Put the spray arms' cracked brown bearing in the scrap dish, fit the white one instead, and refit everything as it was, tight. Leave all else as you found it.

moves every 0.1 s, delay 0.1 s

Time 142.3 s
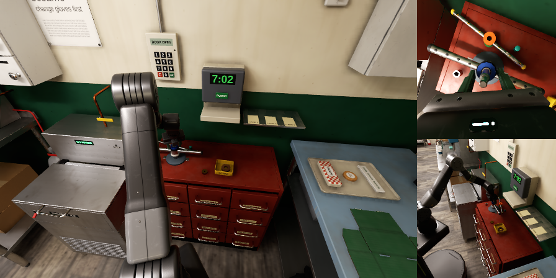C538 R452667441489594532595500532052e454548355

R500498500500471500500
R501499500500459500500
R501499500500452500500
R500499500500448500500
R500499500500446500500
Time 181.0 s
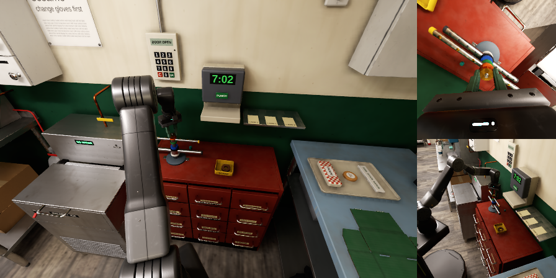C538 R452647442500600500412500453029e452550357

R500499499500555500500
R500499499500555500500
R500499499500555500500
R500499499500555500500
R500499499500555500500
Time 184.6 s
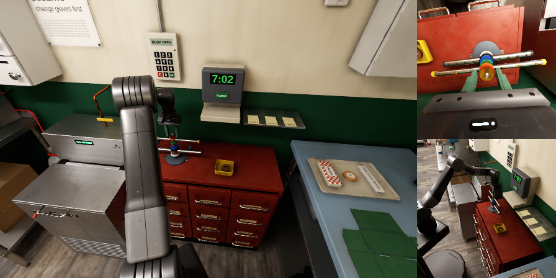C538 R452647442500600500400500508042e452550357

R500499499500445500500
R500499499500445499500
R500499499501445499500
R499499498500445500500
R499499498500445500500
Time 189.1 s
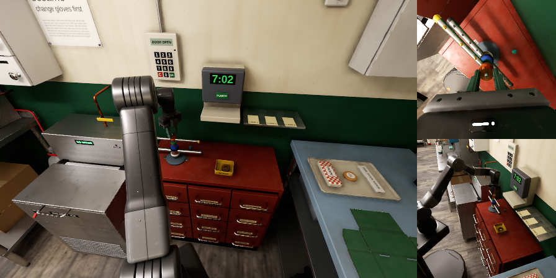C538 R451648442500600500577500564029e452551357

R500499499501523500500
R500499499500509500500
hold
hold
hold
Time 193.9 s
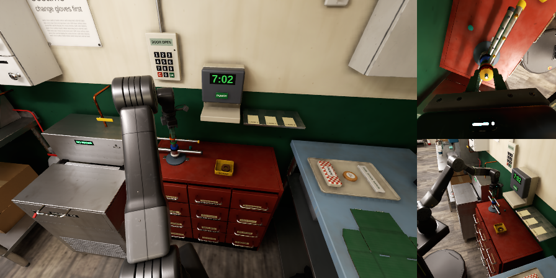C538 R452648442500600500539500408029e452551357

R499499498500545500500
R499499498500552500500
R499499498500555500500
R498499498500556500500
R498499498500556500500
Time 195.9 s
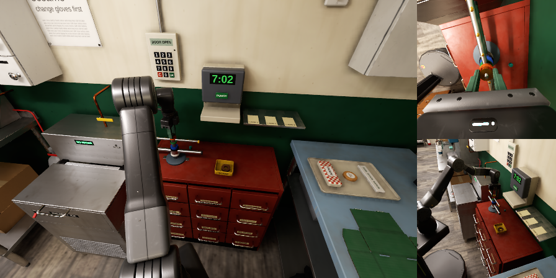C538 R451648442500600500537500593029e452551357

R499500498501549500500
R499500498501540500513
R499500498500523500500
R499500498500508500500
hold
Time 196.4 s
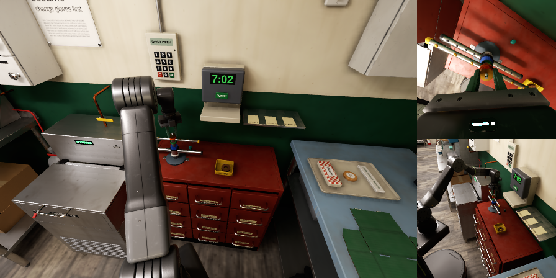C538 R451648442500600500592500540035e452551357

R500498499501498500500
R500498499501484500500
R500499498500468500500
R500499498500455500500
R500499499500448500500
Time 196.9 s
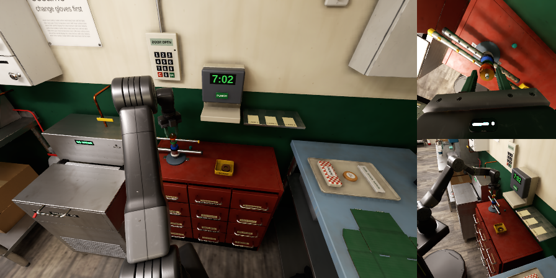C538 R451648442500600500580500560042e452551357

R500499499500445500500
R500499499500445500500
R500499498500445500500
R500499498500445500500
R500499499500444500500
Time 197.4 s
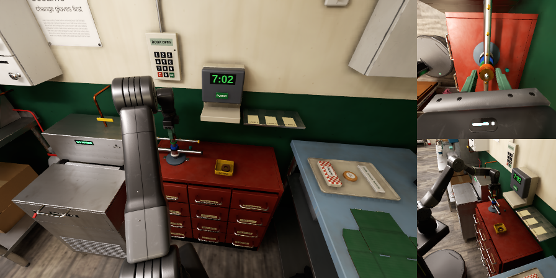C538 R451648442500600500493500600042e452551357

R499499499500444500500
R500499499500445500500
R500499499500445500500
R500499499500444500500
R499499498500444500500
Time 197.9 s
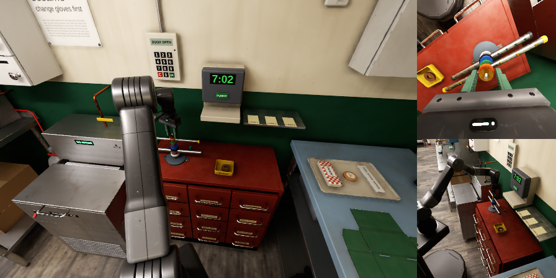C538 R451648442500600500411500545042e452551357

R499499498500444500500
R500499499500445500500
R500499499500445500500
R500499499500444500500
R500499499500444500500
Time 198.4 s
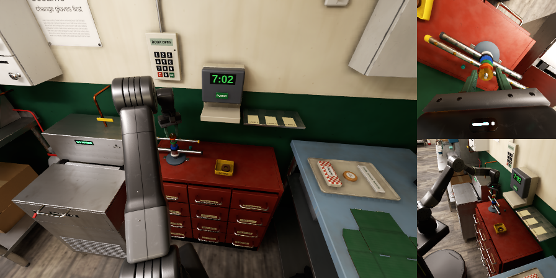C538 R451648442500600500415500447042e452551357

R500499499501445500500
R500499498501445500500
R500498498500446500500
R500499499500451500500
R500500499500460500460
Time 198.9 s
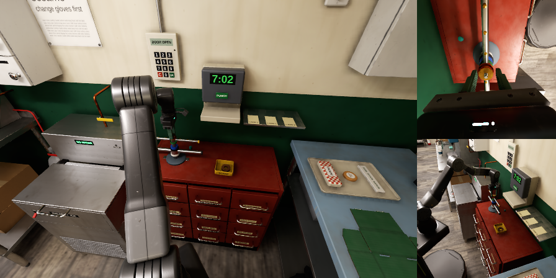C538 R451648442500600500502500400042e452551357

R499499499500477500460
R499499499500492500460
hold
R500499499501500500471
hold
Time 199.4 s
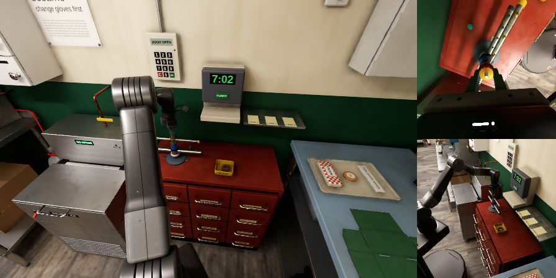C538 R451648442500600500539500408029e452551357

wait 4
R501499499
hold
hold
R501499499500516500500
R500499499500533500500
R500499500500546500500
R501499500500552500500
R501499500500555500500
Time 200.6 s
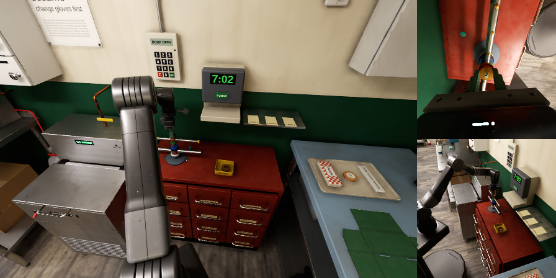C538 R451648442500600500498500400029e452551357

R501499500500556500500
R501499500500556500500
R501499499500555500500
R501499499500555500500
R501499499500556500500
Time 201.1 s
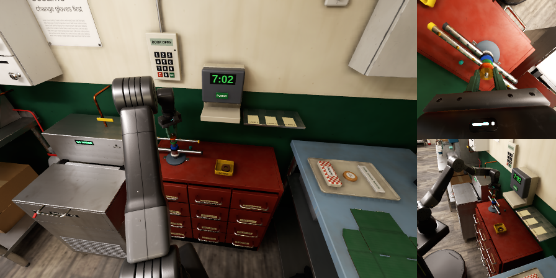C538 R451648442500600500414500449029e452551357

R501499499500556500500
R501499499500556500500
R501499499500556500500
R501499499500555500500
R501499499500555500500
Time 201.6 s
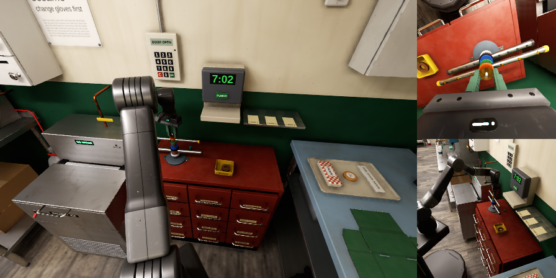C538 R452648442500600500413500549029e452551357

R501499498500556500500
R501499498500556500500
R501499498500556500500
R500499498500556500500
R500499498500555500500
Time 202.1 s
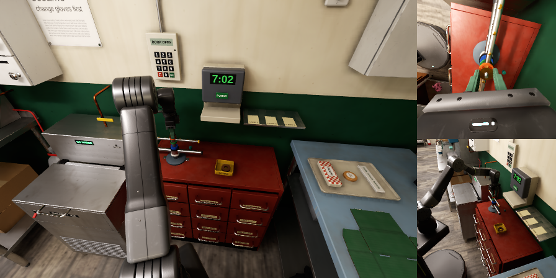C538 R452648442500600500497500600029e452551357

R500499499500555500500
R500499499500555500500
R500499499500549500500
R500499499500540500513
R500499499500523500500
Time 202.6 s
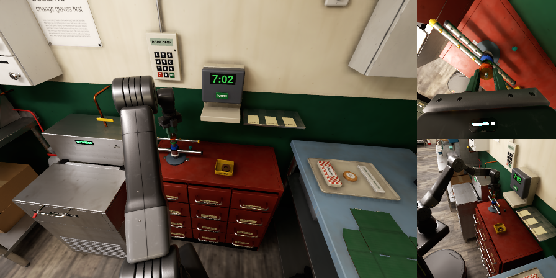C538 R452648442500600500582500557029e452551357

R500499499500508500500
hold
hold
hold
R500499499501497500500
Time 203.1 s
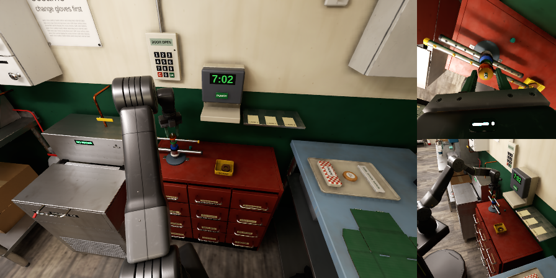C538 R452648442500600500592500539042e452551357

R500499500501484500500
R499499500500469500500
R499499499500456500500
R499499499500448500500
R500499499500445500500
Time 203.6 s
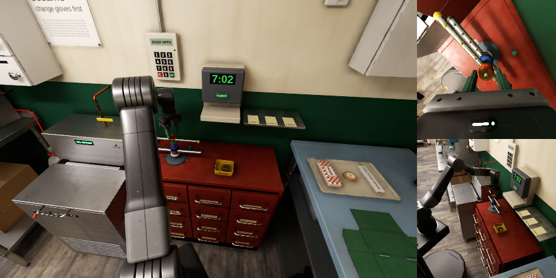C538 R452648442500600500561500579042e452551357

R500499499500444500500
R500499499500444500500
R500499498500445500500
R500499498500445500500
R500499499500444500500
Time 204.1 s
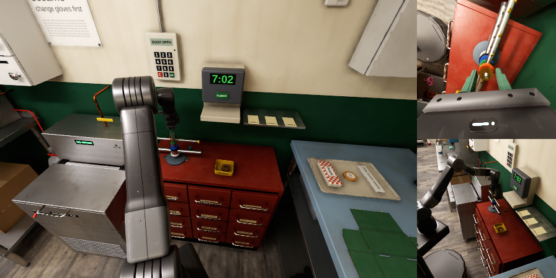C538 R452648442500600500463500593042e452551357

R500499499500444500500
R500499499500445500500
R499499499500445500500
R499499499500444500500
R500499498500444500500
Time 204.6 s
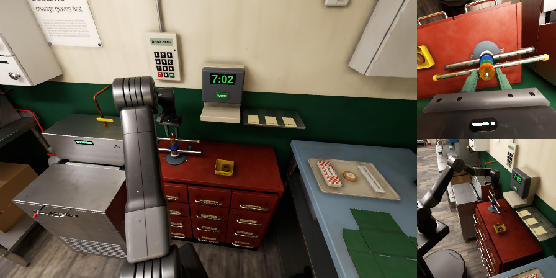C538 R452648442500600500401500516042e452551357

R500499498501445500500
R500499499501445500500
R500499499500444500500
R500499499500444499500
R500499499500445500500
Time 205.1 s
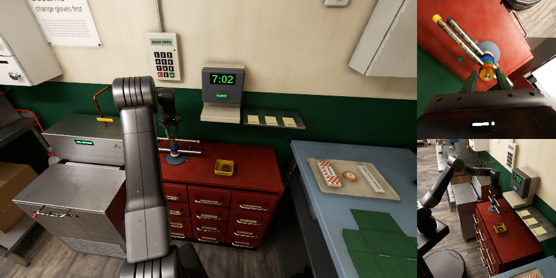C538 R452648442500600500436500423042e452551357

R499498498500445500500
R500499499500446500500
R500499499500451500500
R500499499500460500460
R499499498501477500460
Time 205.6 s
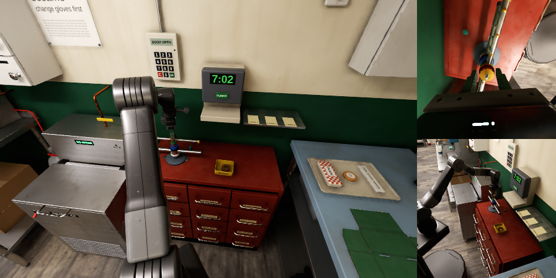C538 R452648442500600500526500404042e452551358

R499499498501492500460
hold
R500499499500500500500
R500499499500500500471
hold
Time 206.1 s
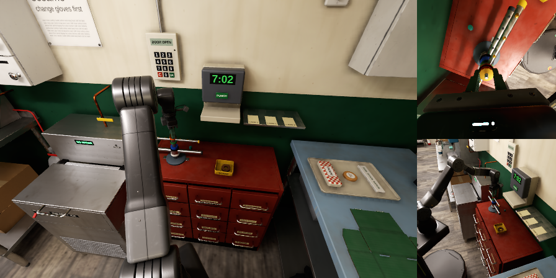C538 R452648442500600500539500408029e452551357

hold
R500499499500516500500
R500499499500533500500
R500499499500544500500
R500499499500551500500
R500499499500554500500
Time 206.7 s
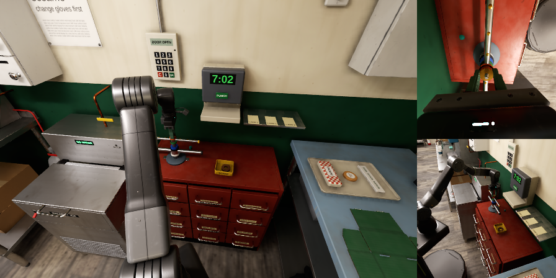C538 R452648442500600500490500401029e452551357

R500499499500554500500
R500499499500554500500
R500499499500555500500
R500499499500555500500
R500499499500555500500
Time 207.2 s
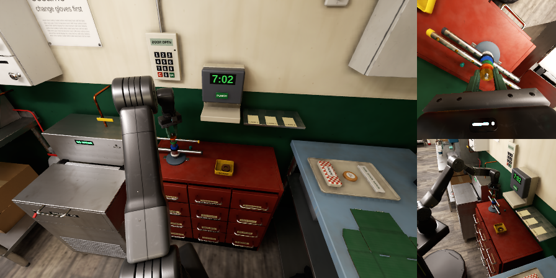C538 R452648442500600500410500456029e452551357

R500499499500555500500
R500499499500555500500
R500499499500554500500
R500499499500554500500
R500499499500555500500
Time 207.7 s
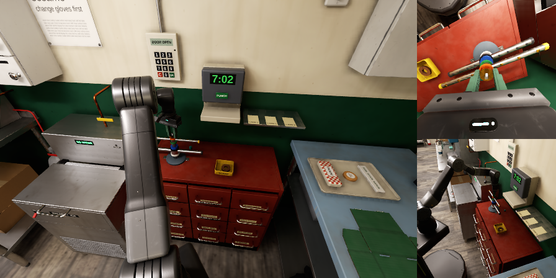C538 R451648442500600500415500553029e452551357

R500499499500555500500
R500499499500555500500
R500499499500555500500
R500500499500554500500
R501500499500553500500
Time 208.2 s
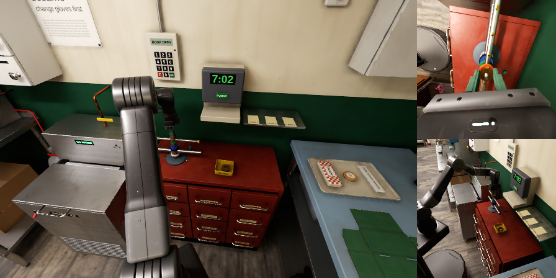C538 R451648442500600500501500600029e452551357

R501500499500548500500
R501500499500541500500
R500499499500532500500
R500499499500525500500
R500499499500519500500
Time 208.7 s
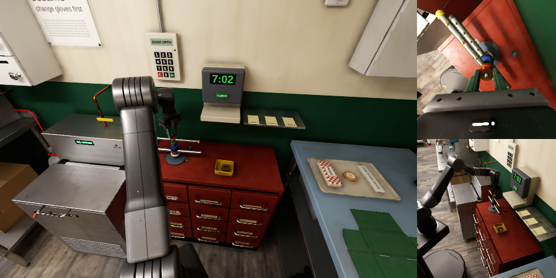C538 R451648442500600500569500573029e452551357

R501499499500515500500
R500499499500510500500
hold
hold
R500499499500502500516
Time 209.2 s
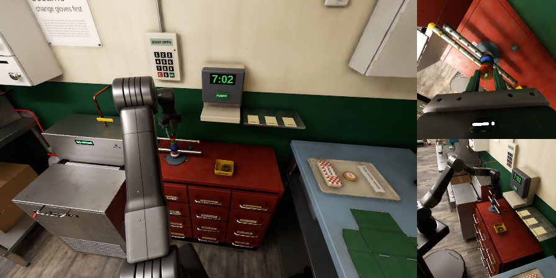C538 R451648442500600500580500560030e452551358

hold
hold
hold
R500497499
R500485499501499500500
R500471499501495500500
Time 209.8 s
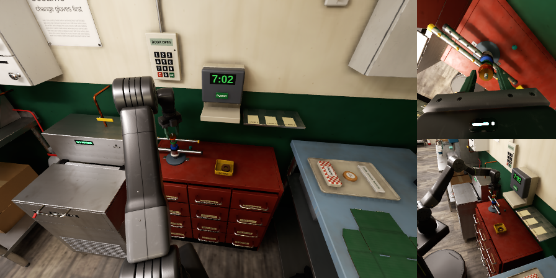C538 R451648442500600500581500559046e452551357

R502460501500489500500
R505458504500484500500
R509470508500483500500
R512488512500484500500
R515509516500481499500
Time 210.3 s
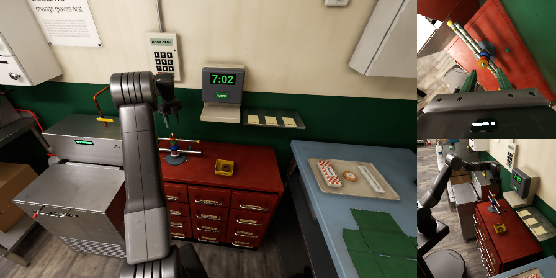C538 R454630444500600500567500575046e454547355

R516524518500476499500
R516534517500471500500
R515537516500469500500
R514538514500468500500
R513539513500468500500
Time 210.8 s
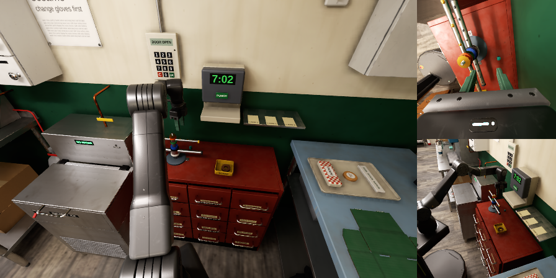C538 R462643454500600500526500597046e457559364

R512541512501469500500
R511542512501470500500
R512544512500472500500
R512545512500475500500
R510541510501481500500
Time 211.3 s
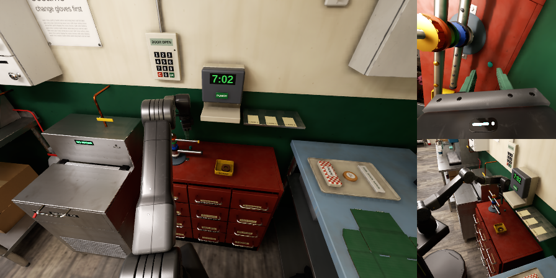C538 R469666461500600500470501595046e460576374

R506534507501487500500
R503522503500493500500
R501511500
R500503498
R500500498501500500500
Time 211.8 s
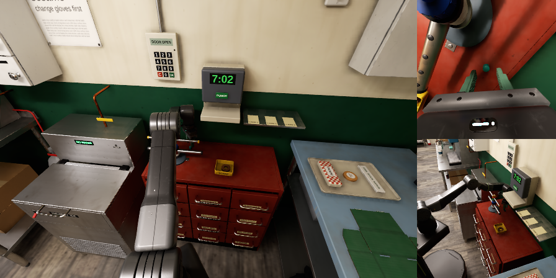C538 R472682465500600499450500587046e462589379

hold
hold
R500508499
R499515498
R499516498
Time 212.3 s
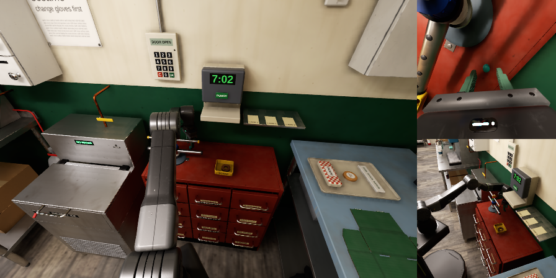C538 R472684465500600500450500587046e462590379

R500511499
R500506499
hold
hold
R500498498500500500460
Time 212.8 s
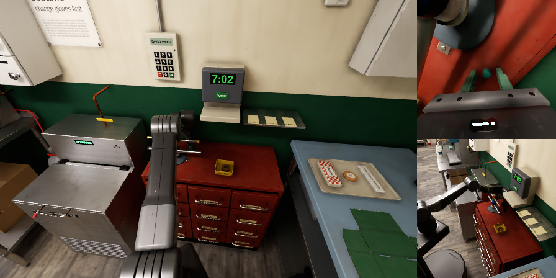C538 R472690464500600500450500587046e462593380

R500499498500500500460
R500499499500500500460
R500499499500500500462
hold
hold
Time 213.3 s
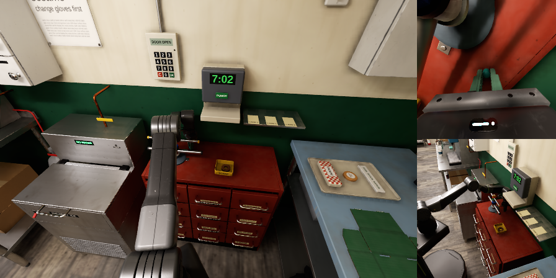C538 R472690464500600500450500587017e462593380

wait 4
R498484498500498500500
R497468497500495500500
R493454492500489500500
R490449487500482500500
R486447484500477500500
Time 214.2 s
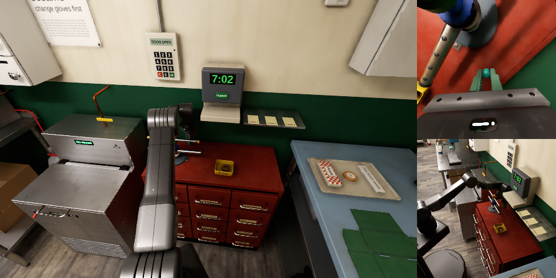C538 R470676462500600500440500580017e461585377

R484450482500474500500
R483453481500473500500
R482454479500473500500
R480455477499474500500
R478457475499475499500
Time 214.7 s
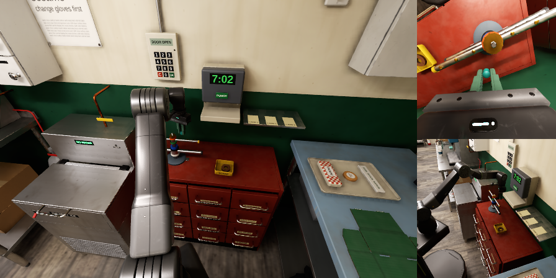C538 R461650453500600500409500542017e457562366

R478465475500480500500
R480474476500486500500
R486491483500492500500
R492506490500496500500
R497511496500498500500
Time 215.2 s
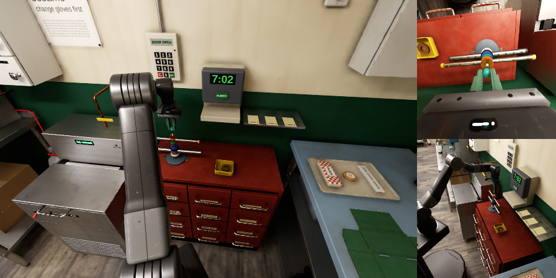C538 R452637443500600500401500515017e453548355

R499507498
R500502499500500500500
R500500499
hold
hold
R500503499
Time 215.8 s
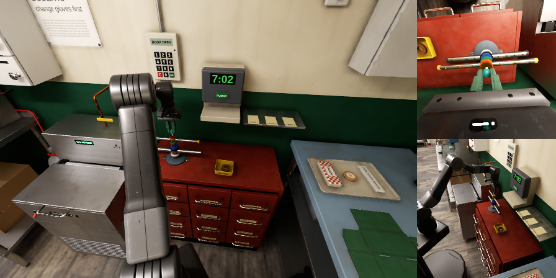C538 R451640442500600500401500514017e452548355

R500506499
R500505499
hold
hold
R499502498
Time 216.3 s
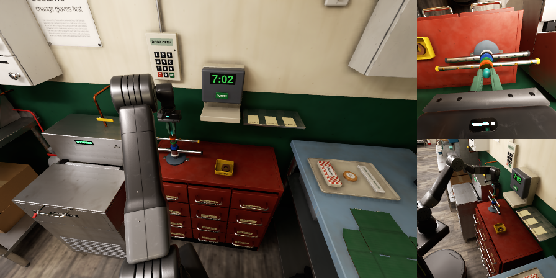C538 R451643442500600500401500514017e452549356

R499506498
R500508499
R500508499
R500512499
R500515499
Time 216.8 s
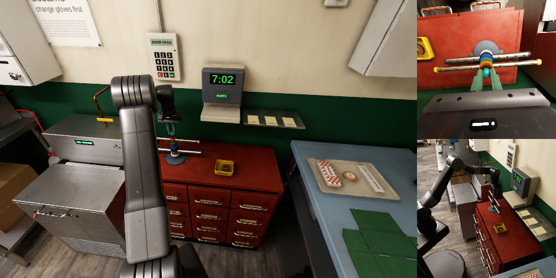C538 R451644443500600501401500514017e452550357

hold
hold
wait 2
R499510499
R499506499
R499502499
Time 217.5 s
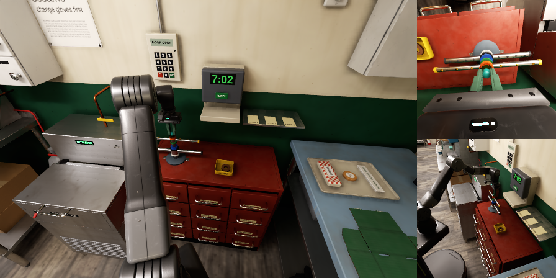C538 R451644443500600501401500514017e452550357

R500499499
R500498499
hold
R500497499
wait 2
R499497499500500500540
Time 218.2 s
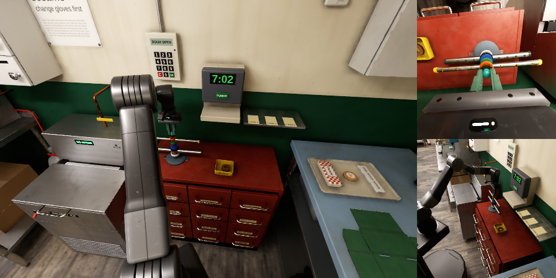C538 R451644442500600500401500514017e452550356

R499497499500500500540
R499497499500500500540
R500497499500500500540
R500498498500500500533
hold
hold
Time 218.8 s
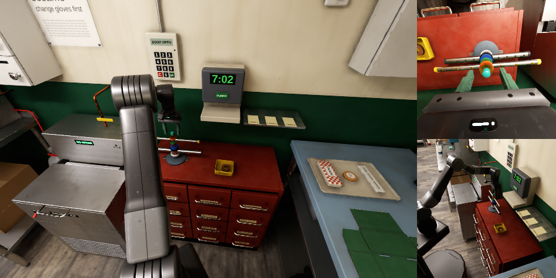C538 R451644442500600500401500514060e452550356

hold
R500492499
R500479498
R500466491
R502458480
R503457468
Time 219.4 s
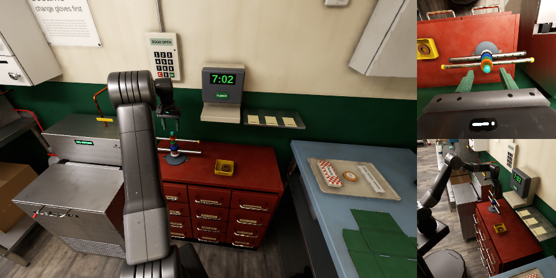C538 R452634440500600500401500514060e453546353

R505461457
R505468450
R505474448
R505484455
R504495468
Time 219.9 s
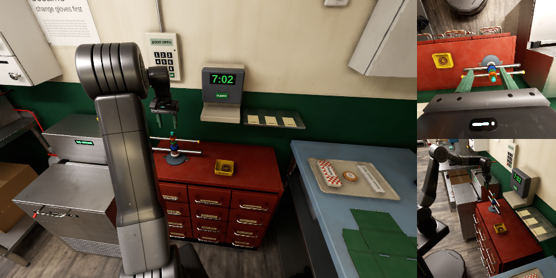C538 R454616417500600501401499514060e456528331

R502501481
hold
hold
hold
hold
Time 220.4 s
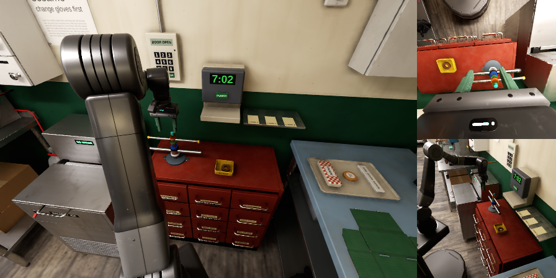C538 R455616410500600500401500514060e458523324

hold
hold
hold
hold
hold
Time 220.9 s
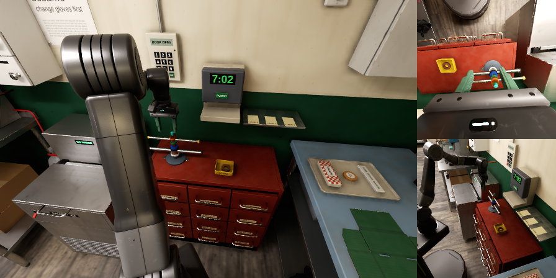C538 R455616410500600500401500514060e458523324

hold
hold
hold
hold
hold
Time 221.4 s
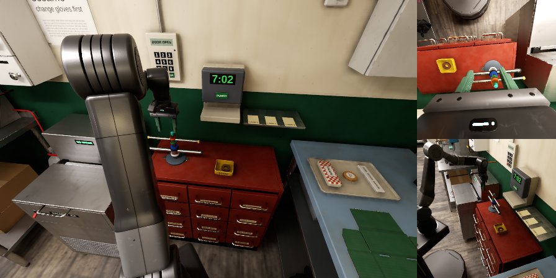C538 R455616410500600500401500514060e458523324

done
